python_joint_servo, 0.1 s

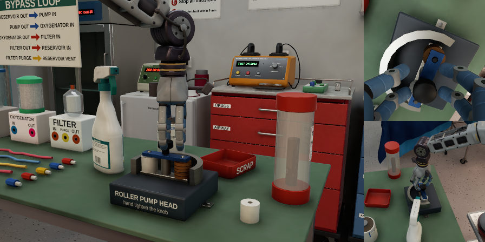R joints 32 9 111 0 59 125, 662 -238 140, 0 0 -100, -92 -39 0, 39, tips 18 -27 146, 18 28 147, -18 27 146, -18 -27 146. Torso joints 416. Base. Camera -42 -624 352, 87 45 -20, 46 -89 0
arm.servo_j([0.556, 0.158, 1.946, 0.002, 1.037, 2.182])
arm.gripper.move(0.039)
arm.move_thumb(0.018, -0.027, 0.146)
arm.move_index(0.018, 0.028, 0.147)
arm.move_middle(-0.018, 0.027, 0.146)
arm.move_ring(-0.018, -0.027, 0.146)
torso.move(0.416)
base.move(0.000, 0.000, 0.000)

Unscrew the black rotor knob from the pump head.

arm.servo_j([0.566, 0.144, 1.963, -0.006, 1.038, 2.735])
arm.move_ring(-0.018, -0.027, 0.147)
